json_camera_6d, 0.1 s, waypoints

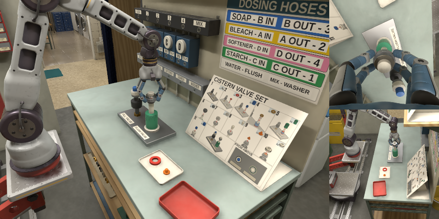R -60 -55 981, 0 87 49, -98 10 -19, 39, tips 19 -28 146, 18 28 146, -18 28 147, -18 -29 147. Camera 621, 0 -87 -49
{"arm": {"position": [-0.060, -0.055, 0.981], "rotation": [0.218, 0.477, -0.852, -0.976, 0.104, -0.191], "gripper": 0.039, "thumb": [0.019, -0.028, 0.146], "index": [0.018, 0.028, 0.146], "middle": [-0.018, 0.028, 0.147], "ring": [-0.018, -0.029, 0.147]}}

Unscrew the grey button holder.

{"arm": {"position": [-0.060, -0.054, 0.981], "rotation": [0.100, 0.486, -0.868, -0.995, 0.047, -0.088], "gripper": 0.050, "thumb": [0.019, -0.032, 0.146], "index": [0.018, 0.033, 0.146], "middle": [-0.018, 0.032, 0.147], "ring": [-0.018, -0.033, 0.147]}}
